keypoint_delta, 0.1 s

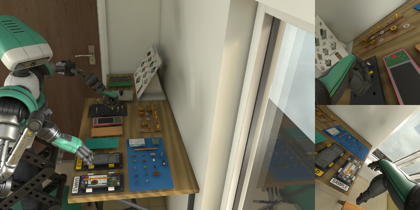R -297 732 871, 0 100 0, 99 0 14, 96, tips 15 -12 123, 21 106 124, 4 106 125, -13 107 122, -28 104 102. L -247 867 1517, 0 100 2, -92 0 -39, 0, tips 17 -36 106, 19 -54 108, 6 -44 65, -10 -42 58, -21 -41 52. Base. Camera 1761, 1 48 88, 100 -3 0

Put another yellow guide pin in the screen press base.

R500500500 L502492493495499516497499511t500495498i501504497m500500500r500499500l501500500 B500500500
